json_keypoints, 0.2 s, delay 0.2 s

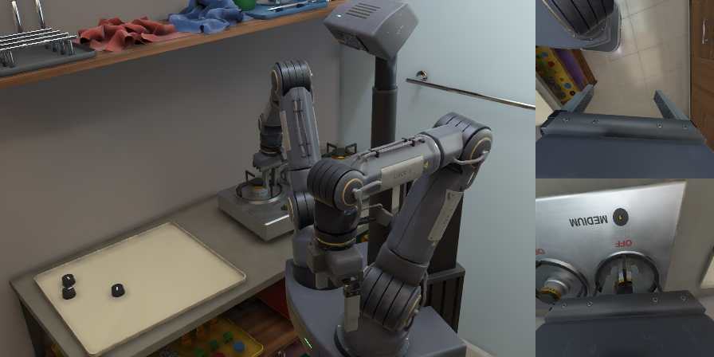R 53 -605 941, 4 -12 -99, 95 30 0, 22. L 217 305 1169, 0 0 -100, 0 100 0, 110. Base. Camera 531 1015 1781, -25 -86 -44, -95 30 -5
{"right": {"points": [48.7, -591.1, 1060.0, 33.3, -611.3, 940.9, 73.0, -598.7, 940.9]}, "left": {"points": [217.4, 305.4, 1288.8, 217.3, 370.5, 1168.8, 217.3, 240.5, 1168.7]}, "base": [0.0, 0.0, 0.000]}

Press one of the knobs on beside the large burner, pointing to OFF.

{"right": {"points": [76.6, -585.1, 1095.0, 45.8, -611.7, 976.1, 116.6, -588.2, 975.9]}, "left": {"points": [217.4, 305.9, 1288.6, 217.3, 371.0, 1168.7, 217.3, 241.0, 1168.6]}, "base": [0.1, 0.0, 0.000]}
